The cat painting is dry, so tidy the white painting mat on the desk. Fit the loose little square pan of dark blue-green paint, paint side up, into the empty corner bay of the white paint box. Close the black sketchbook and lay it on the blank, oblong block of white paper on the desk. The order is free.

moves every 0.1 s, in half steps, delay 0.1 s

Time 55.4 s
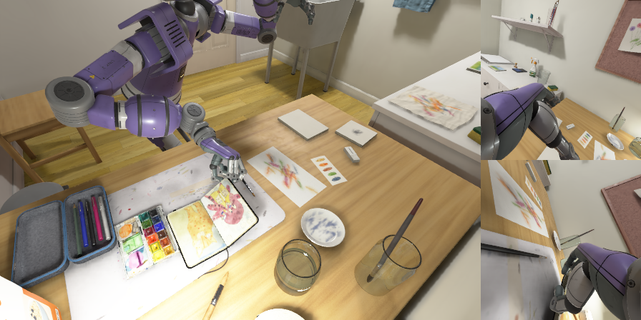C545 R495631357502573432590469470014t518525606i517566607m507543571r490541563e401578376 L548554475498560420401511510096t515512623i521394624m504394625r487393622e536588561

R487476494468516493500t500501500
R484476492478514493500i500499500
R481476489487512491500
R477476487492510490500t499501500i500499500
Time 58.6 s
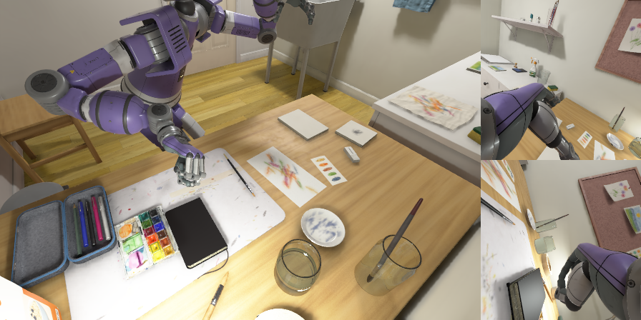C545 R471619343502563423583455466000t517539607i519551608m507543572r490540563e376582396 L548554475498560420401511510096t515512623i521394624m504394625r487393622e536588561

hold
hold
Rt501501500i500501501
Rt500491509i499510506m499502509r500500504
Rt499462517i497545511m497521534r499504524
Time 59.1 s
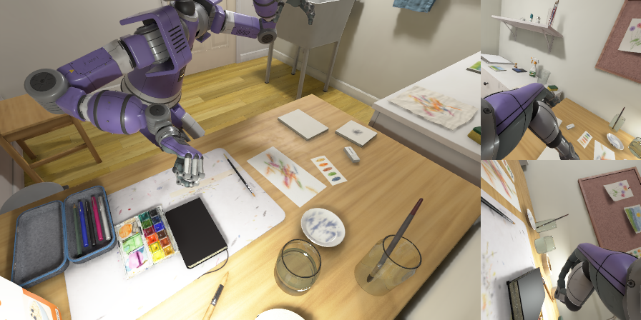C545 R471619342502563422583455466000t518537609i519554610m506544574r490540564e376582396 L548554475498560420401511510096t515512623i521394624m504394625r487393622e536588561

Rt496436506i499563504m496560542r497538549
Rt495440491i500555494m497575525r497579539
Rt498465486i504530491m500564500r497581513
Rt501485488i504517491r501549493
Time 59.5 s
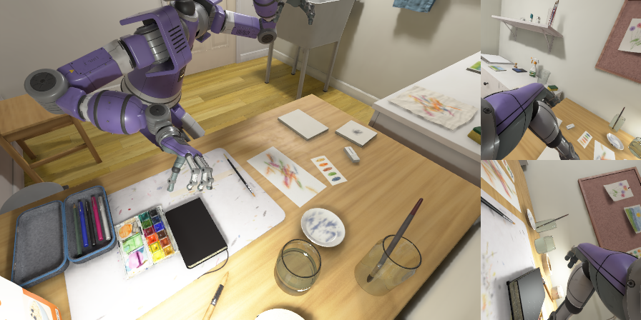C545 R471619342502563422583455466096t513471613i518621612m503618613r487611614e376582396 L548554475498560420401511510096t515512623i521394624m504394625r487393622e536588561

Rm501512495
Rt501497497r501507496
R497498486503510495500t501506506i500495505m500496505r500497504
R493490457510532485500t500511510i500488510m500489509r500490509e524510475
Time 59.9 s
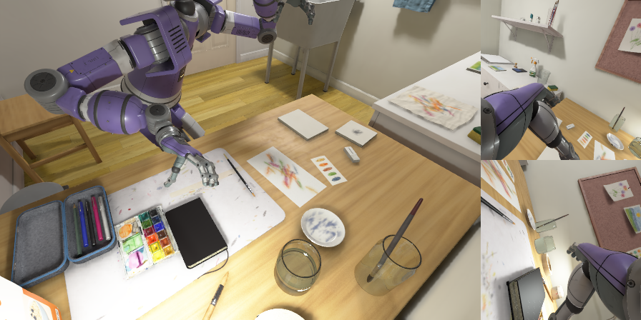C545 R471619342501564423581454464096t515465608i521628608m504629610r488628607e377583396 L548554475498560420401511510096t515512623i521394624m504394625r487393622e536588561

R490486433514550476500t500511509i500488510m500488510r500488509e544516460
R488484429516558472500i500499500m500499500r500495503e553514454
R486488435516558472500t500505502i500497501m500499500r500497501e556514456
R484490446515558474500t500496496i500497502m500496502e555506457
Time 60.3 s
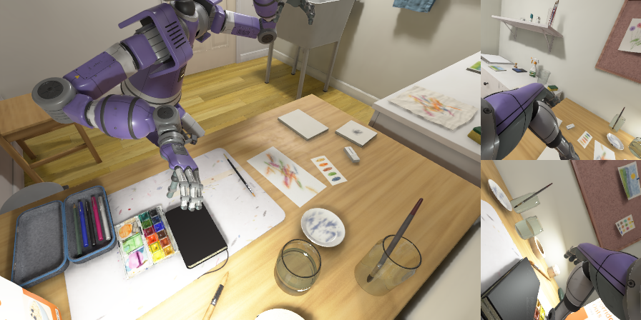C545 R468617330488572431557448436096t515476617i521620615m504621616r488618615e383585390 L548554475498560420401511510096t515512623i521394624m504394625r487393622e536588561

R484496453515558474500t500498498m500495504r500499501e558496457
R486498459515558474500t500500501
R489502466515556474500t500503503
R493504474515556474500t500506503i500496502m500498501
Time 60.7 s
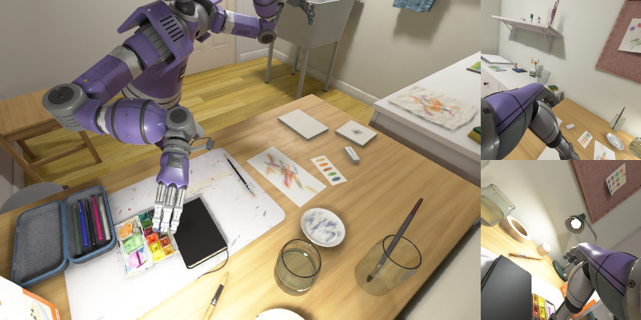C545 R464617320477583449510450414096t515476617i521616618m504616620r488616616e398584379 L548554475499560420401511510096t515512623i521394624m504394625r487393622e536588561

R498506482516556472500t500513504i500492503m500495501
R502508489516558472500t500500499i500501500m501500500
R506510494515556474500t500496498
R513510499515558474500t500494498i500504498m500502499
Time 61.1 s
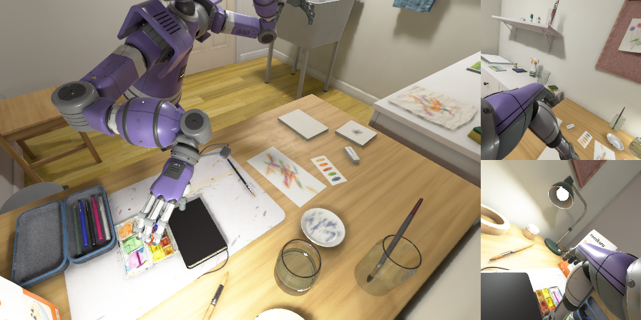C545 R464619318477592469467462414096t515480618i521614619m504615620r488616616e410577373 L548554475499560420401511510096t515512623i521394624m504394625r487393622e536588561

R521510505516558472500t501498500
R527510511516558472500t500499500e576420481
R533510515516558472500e577438489
R542512516516556472500
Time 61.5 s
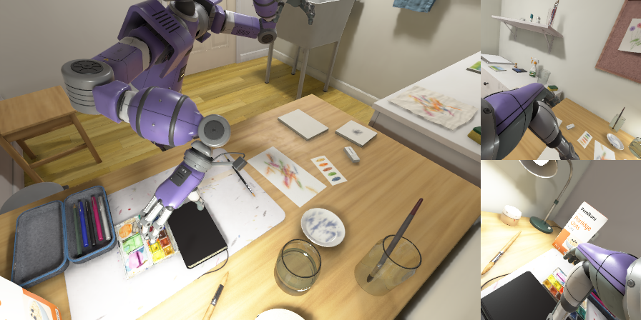C545 R469621320485598485433478429096t515478618i521615618m504615619r488616616e421564369 L548554475499560420401511510096t515512623i521394624m504394625r487393622e536588561

R542508516514546476500
R525504510509524487500
hold
hold
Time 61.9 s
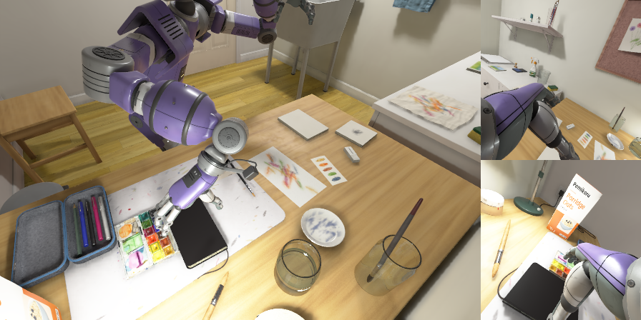C545 R476622323496600495414494449096t515478618i521615618m504615619r488616616e433557369 L548554475498560420401511510096t515512623i521394624m504394625r487393622e536588561

R499500502500500500500
hold
hold
R497518501t500502501i500499501m500500501r500498502
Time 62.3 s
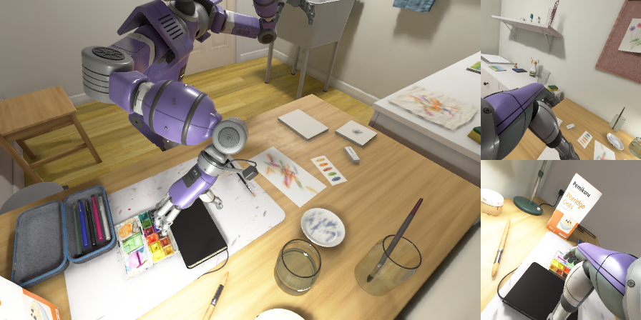C545 R476622323496600495414494449096t515478618i521615618m504615619r488616616e433557369 L548554475498560420401511510096t515512623i521394624m504394625r487393622e536588561

R496536502t500506502i500497501
R495544504t500502501i500499501m500499501r500498501
R497540505t500504501i500498501
R499536504t500511503i500494502m500496500
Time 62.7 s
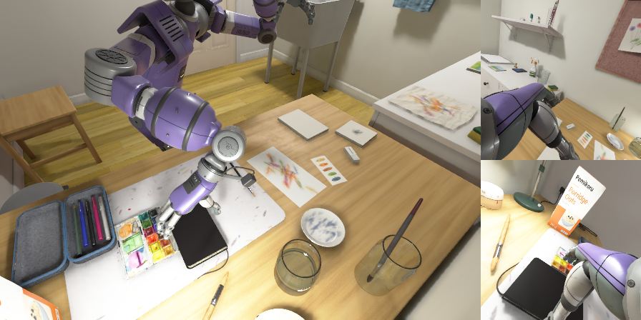C545 R475629324495600495414494449096t515481619i521614619m504615620r488614618e434558369 L548554475498560420401511510096t515512623i521394624m504394625r487393622e536588561

R501532503t500499499i500499500m500499500
R500530500500502500500t500503501i500497501m500498501
R500528500t500508502i500494502m500496501
R508518506t500512503m500496501
